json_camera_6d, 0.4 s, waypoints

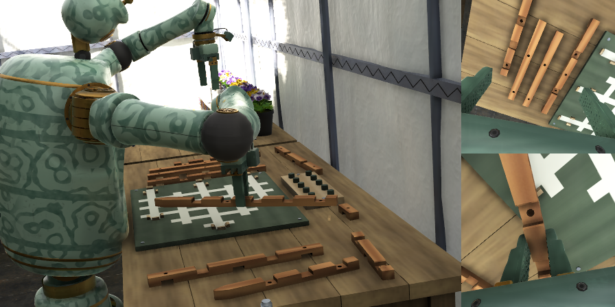R 26 102 1548, 11 97 22, 29 -24 93, 21. L -64 -211 2110, 10 97 23, 33 19 -93, 110. Base. Camera 515, -10 -97 -23
{"right": {"position": [0.026, 0.102, 1.548], "rotation": [-0.952, 0.036, 0.304, 0.287, -0.243, 0.927], "gripper": 0.021}, "left": {"position": [-0.064, -0.211, 2.110], "rotation": [0.939, -0.170, 0.297, 0.327, 0.186, -0.927], "gripper": 0.110}, "base": [0.000, 0.000, 0.000]}

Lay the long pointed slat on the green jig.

{"right": {"position": [-0.009, 0.087, 1.631], "rotation": [-0.694, -0.091, 0.714, 0.712, -0.231, 0.663], "gripper": 0.000}, "left": {"position": [-0.064, -0.211, 2.110], "rotation": [0.939, -0.170, 0.297, 0.327, 0.185, -0.927], "gripper": 0.110}, "base": [0.000, 0.000, 0.000]}
